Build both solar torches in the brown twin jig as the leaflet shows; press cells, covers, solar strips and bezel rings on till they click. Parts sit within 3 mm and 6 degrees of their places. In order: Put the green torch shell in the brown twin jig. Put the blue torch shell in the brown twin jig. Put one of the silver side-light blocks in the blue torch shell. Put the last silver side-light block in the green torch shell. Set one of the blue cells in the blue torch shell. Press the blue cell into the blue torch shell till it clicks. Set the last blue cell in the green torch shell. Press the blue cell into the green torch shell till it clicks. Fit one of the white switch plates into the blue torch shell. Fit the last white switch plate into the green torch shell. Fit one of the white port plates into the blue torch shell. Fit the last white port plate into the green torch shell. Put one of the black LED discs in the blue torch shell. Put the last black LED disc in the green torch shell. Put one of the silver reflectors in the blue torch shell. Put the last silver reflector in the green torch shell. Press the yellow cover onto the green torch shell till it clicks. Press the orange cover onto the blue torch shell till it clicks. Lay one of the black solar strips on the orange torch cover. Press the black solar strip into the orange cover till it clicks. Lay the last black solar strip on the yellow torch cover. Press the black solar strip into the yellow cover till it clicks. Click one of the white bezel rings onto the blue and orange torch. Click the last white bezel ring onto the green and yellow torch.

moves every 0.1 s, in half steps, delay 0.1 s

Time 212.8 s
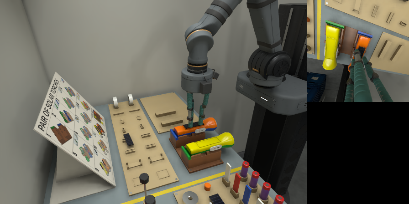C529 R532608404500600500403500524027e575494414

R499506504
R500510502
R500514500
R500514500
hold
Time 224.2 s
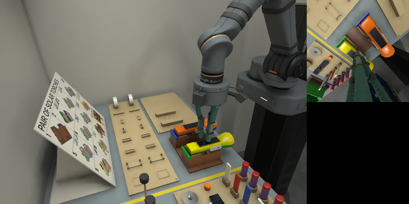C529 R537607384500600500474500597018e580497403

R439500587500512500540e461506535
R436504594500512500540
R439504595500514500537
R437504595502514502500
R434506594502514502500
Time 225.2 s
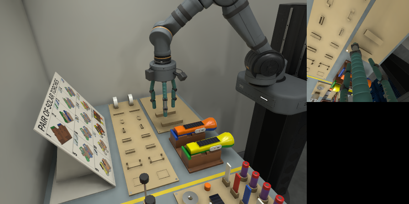C529 R504608434500600499498501600078e553502428

R436506594502514502500
R438504593500512502500
R438504593500512502500
R436506594500512502500
R436506594500514502500
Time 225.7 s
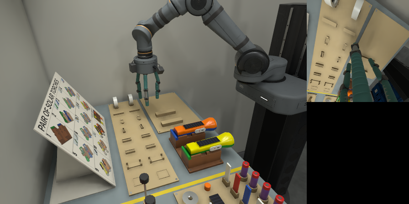C529 R487609460500600500511500599078e538510445

R438506591500514502500
R445508582500512502500e455550560
R452510569500510502500
R467512546500506502500
R482510527
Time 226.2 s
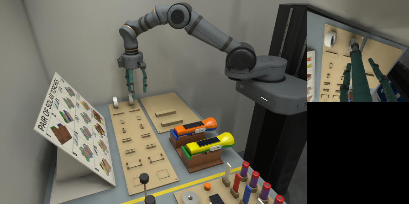C529 R471611483500600500523500597078e524523462

hold
R498500500
hold
hold
R498506500500502500500
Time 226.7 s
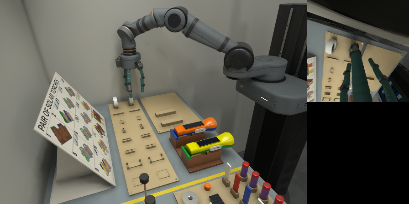C529 R469612487500600500523500597078e522525465

R498514498
R497522496
R498526498
R500526498
R500526500
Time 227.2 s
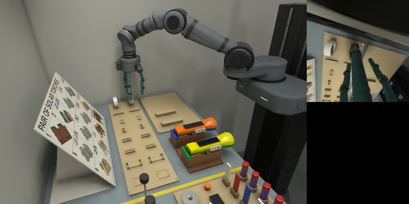C529 R468617486500600500524500597078e521527465

R500520500
R500514500
R500506500500500498500
R500502500
hold
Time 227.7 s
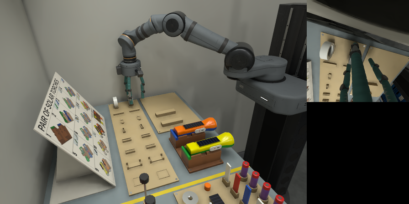C529 R468621486500600500524500597078e520530465

R500500500500500502477
hold
hold
hold
R500500502
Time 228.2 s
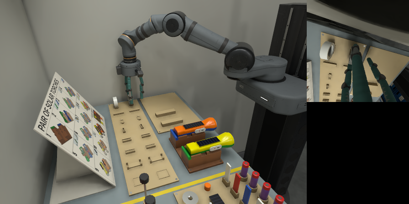C529 R468621486500600500524500597067e521530465

hold
hold
hold
hold
hold
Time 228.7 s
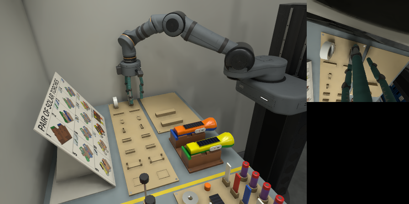C529 R468621486500600500524500597065e521530465

R500494500
R504486499
R516476487
R532470474
R556468456
R575472441502500498500
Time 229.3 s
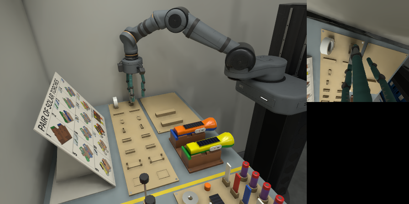C529 R472617484499600500524500597065e524524463

R588476433
R592480430
R594482430499500496500
R596480428
R596480428
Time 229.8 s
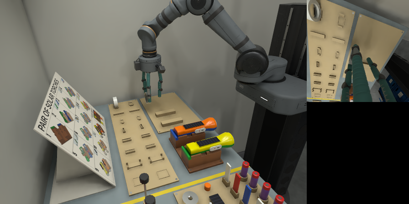C529 R495610466499600501524500597065e544508446

R596480428
R594480428
R594480428
R594482428
R596482430
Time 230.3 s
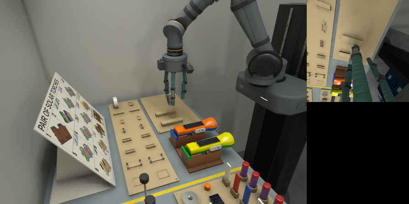C529 R521605446499600501524500597065e567496431

R594480430
R594480428501500496500
R596480428
R594482428
R583492438
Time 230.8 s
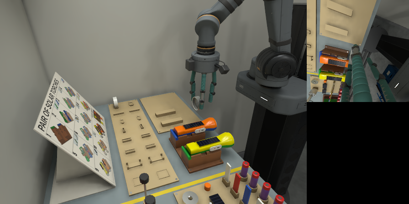C529 R547600427500600502524498597065e594490419

R569506448
R543528465e518508485
R521546480e486512488
R511558494e467514495
R500558498
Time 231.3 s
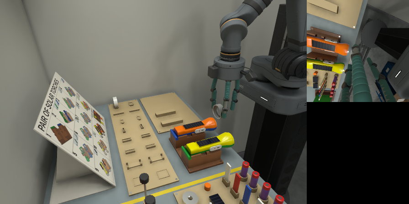C529 R563604415502600501524498597065e605491415

R498546500
R500528500
R500512500
Re505510503
hold
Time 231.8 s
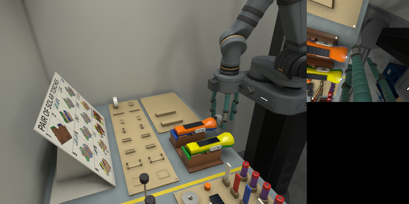C529 R563615415501600501524498597065e597493414

hold
R493500497
R487500492
R485500492
R485500494
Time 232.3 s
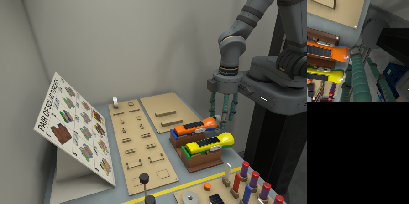C529 R561615414501600502524498597065e596494414

R487500496
R487500496498500502500
R487500496
R487500496
hold
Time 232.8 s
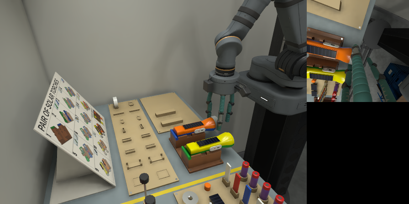C529 R558615413500600501524499597065e594495414

hold
hold
R500500500500500500500
hold
hold
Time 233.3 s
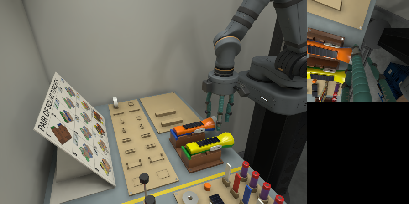C529 R557615412501600501524499597065e593495413

hold
R500500500500500500510
hold
hold
hold
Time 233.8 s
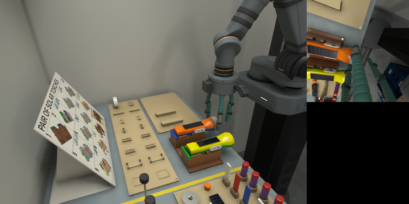C529 R557615412501600501524499597072e593495413

hold
hold
R498490498
R496478499
R494464501
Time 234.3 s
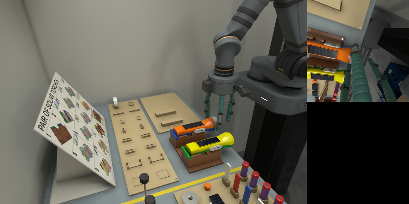C529 R557614412501600501524499597076e594495413

R490454504500500500503
R474458516
R454468530500500502500
R429486546498500502500
R408500558
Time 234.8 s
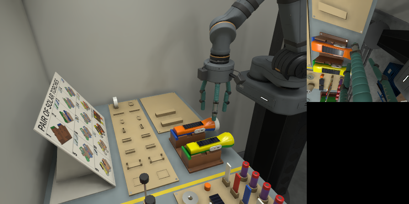C529 R551604416500600501524499597079e597492415

R399508563
R399510565500500502500
R401510565499500504500
R399508563
R397508563499500504500
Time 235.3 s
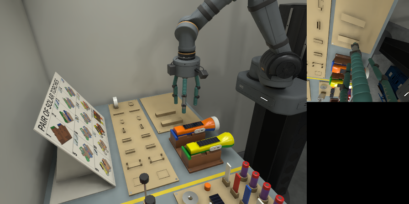C529 R525605433499600500524500597079e573498423

R399510563
R399510565499500506500
R399508565
R399508563
R397510563501498506500e427550546
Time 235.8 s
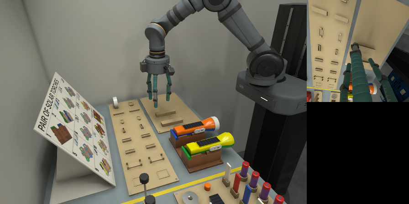C529 R497607450497600499524502597079e549507436

R397510563499498506500
R399508563
R397508563499500504500
R399510563499500506500
R406512558
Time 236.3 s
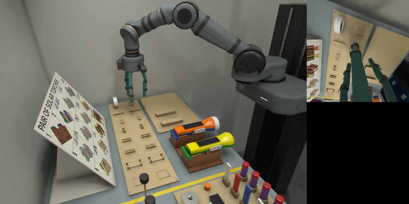C529 R469610468496600499523502597078e527522452

R417512550
R439510534499500504500
R463508520
R481502507
R492500501
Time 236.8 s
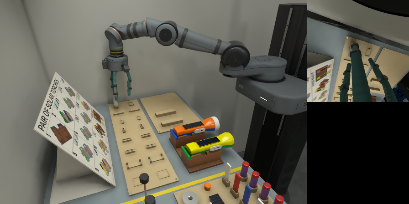C529 R451613480494600498523503597079e513539467

hold
hold
R498506500
R498514500
R496522499
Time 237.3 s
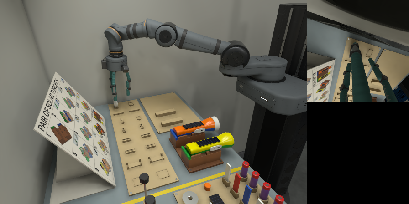C529 R450613481493600498523504597078e512540467

R496526499500502500500
R496528499
R498526500
R500520500
R500512500
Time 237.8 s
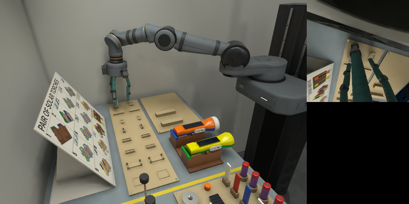C529 R449620480493600498524504597079e511544467

R500506500
hold
hold
R500500500500500500477
hold
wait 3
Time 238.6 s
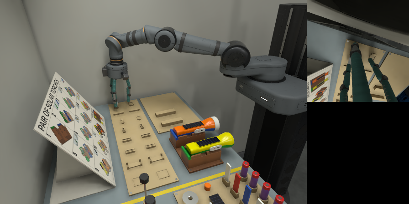C529 R449622481493600498524504597079e511545467

hold
hold
hold
hold
hold
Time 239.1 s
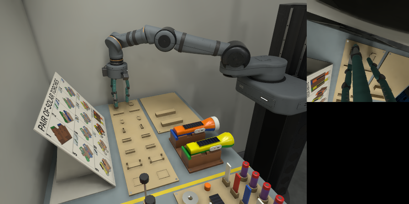C529 R449622480493600498524504597066e511545467

hold
hold
R500494500
R502486498
R513478490
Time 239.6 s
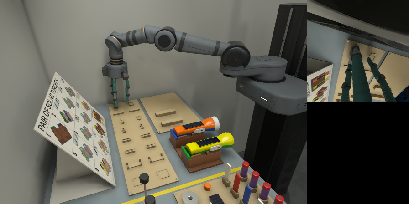C529 R449621481493600498524504597065e511544467

R531472477
R554470459e546436444
R574474443
R587480435
R592484432
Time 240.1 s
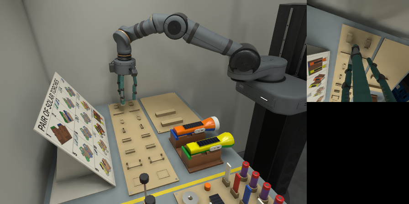C529 R462614470492600498524504597065e521530456

R594484432
R594484430501498496500
R594484430
R594484430
R594484430
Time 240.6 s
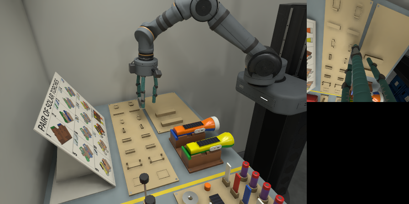C529 R488610451492600498523504597065e543513439

R594484430
R594484430
R592484430
R592486430
R592486430
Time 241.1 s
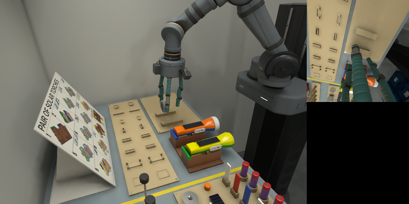C529 R513605432492600498523503597065e566502425

R592484430
R594484430
R594484430
R592484430
R592484430
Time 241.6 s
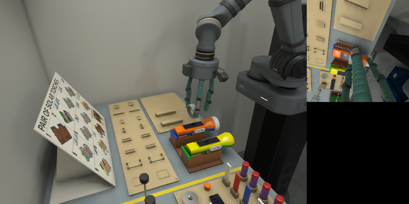C529 R539601413492600499523503597065e590494415

R592484430
R592486430
R588488433
R576500443
R558516456499498496500
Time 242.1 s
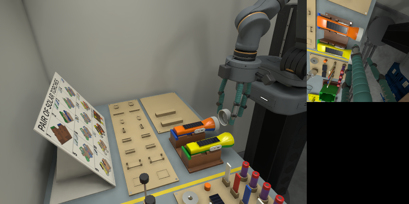C529 R564597395492600499523503597065e613491412

R534538472
R514556488500500498500e481514483
R503562495
R500556500
R498542500
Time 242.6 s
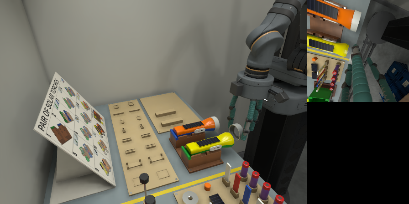C529 R570610389495600499523502597065e612493408

R500528500
hold
R500502500
R498500500
hold
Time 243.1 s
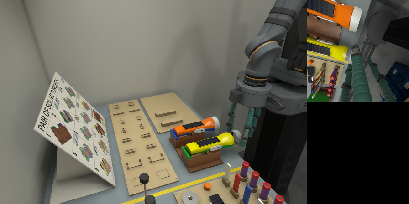C529 R570615389494600499523502597065e608495406

hold
hold
R494498499
R488498498500502502500
R485500496
R485500496
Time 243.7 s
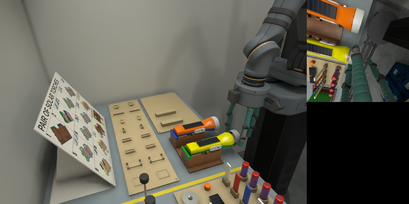C529 R568615389493600499523502597065e607495405

R487500496498502500500
R487500494
R487500494
R487500496
R491500497
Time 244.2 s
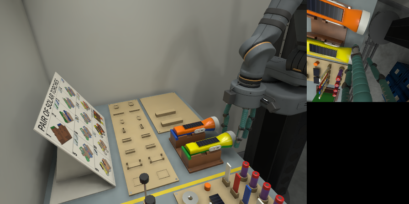C529 R565615388494600499524503597065e604496405

hold
hold
R500500500500500500500
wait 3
R498500500500500500510
hold
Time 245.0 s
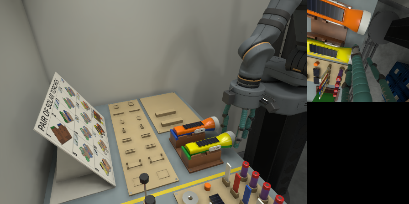C529 R565615388494600499524503597065e604496404

hold
hold
hold
hold
R500492500
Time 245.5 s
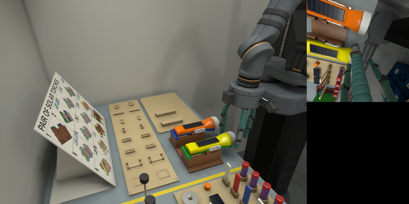C529 R564615388494600499524503597076e603496404

R498482498500500502500
R500468498
R504458499
R502444502
R504434501
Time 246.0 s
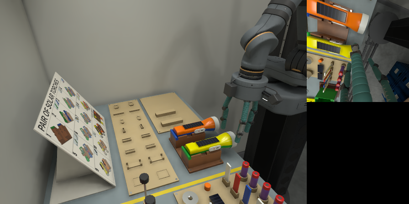C529 R565607388493600499524503597076e608494406

R507424503
R511418504
R513418504
R512426502
R509444503
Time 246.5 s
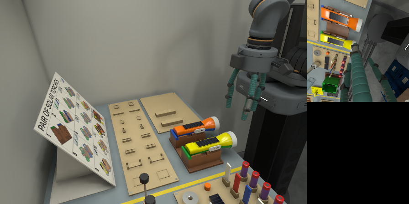C529 R567585389492600499524503597076e621490413

R506464501
R502482502
hold
hold
hold
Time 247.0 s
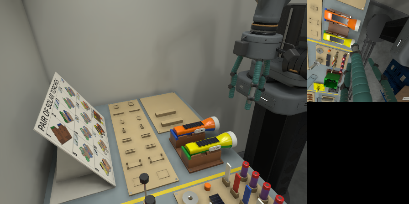C529 R568579389493600499524503597076e625490415

hold
hold
hold
hold
hold
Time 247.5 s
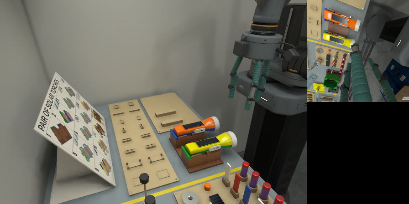C529 R568579389493600499524503597076e624490415

hold
hold
hold
hold
hold
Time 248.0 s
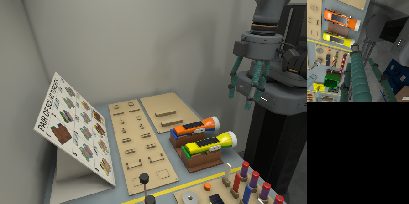C529 R568579389493600499524503597076e624490415

done
